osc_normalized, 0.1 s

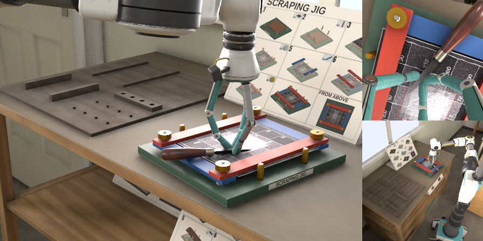R 416 -521 49, -2 2 -100, 55 83 0, 6, tips 0 -12 199, 1 6 199, -8 6 199. Base. Camera -529 -984 508, 80 49 -36, 52 -85 0

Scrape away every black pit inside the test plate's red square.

[0.068, 0.162, -0.001, -0.002, -0.001, 0.339, 1.00, 0.000, 0.000, 0.000, 0.000, 0.000, 0.000, 0.000, 0.000, 0.000, 0.000, 0.000, 0.000]
